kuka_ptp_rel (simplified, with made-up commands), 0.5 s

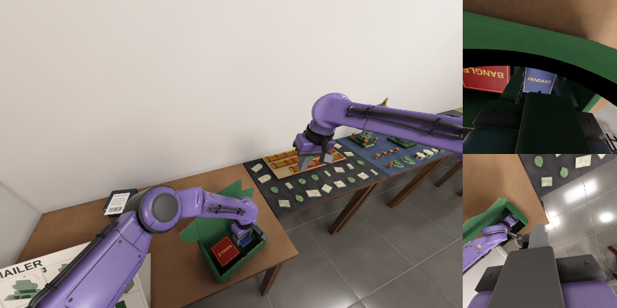R joints 145 44 41 98 -33 -89 60, 533 -260 382, 14 1 -99, 3 -100 0, 0. L joints 94 -16 38 65 -41 -54 113, 474 -71 21, 0 0 -100, 56 -83 0, 57. Torso joints 836. Base. Camera 137 -5 763, 78 -4 -63, -5 -100 0

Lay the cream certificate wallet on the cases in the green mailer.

R: PTP_REL {A1 -0.06, A2 -0.06, A3 0.02, A4 -0.09, A5 0.03, A6 0.00, A7 -0.03}
L: PTP_REL {A1 -0.38, A2 0.01, A3 0.02, A4 -0.54, A5 0.26, A6 -0.40, A7 -0.76}
L: GRIP(67.7)
